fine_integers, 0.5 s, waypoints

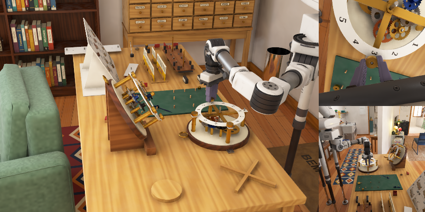R 577 -100 109, 0 1 -100, 82 58 0, 24. Base. Camera 1021 1296 848, -14 -87 -48, -99 15 2
57727,-10048,10940,-14381,-27864,-128,2418,0,0,0

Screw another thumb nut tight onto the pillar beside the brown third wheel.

57665,-10138,11019,-14403,-27894,-74,3919,-11,-24,-2
